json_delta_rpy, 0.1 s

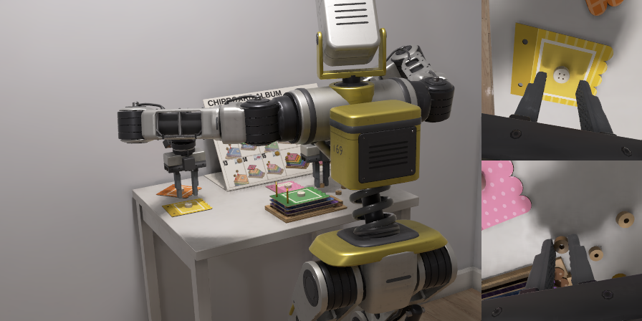R 390 -80 33, 0 0 -100, 1 -100 0, 17. L 449 314 46, 0 0 -100, 10 -100 0, 36. Base. Camera -1269 672 653, 92 -28 -29, -31 -95 -5

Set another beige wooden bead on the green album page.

{"right": {"position": {"x": -10.3, "y": 12.3, "z": 15.5}, "rotation": {"roll": 0.1, "pitch": 0.0, "yaw": 0.6}, "grip": 0.08}}
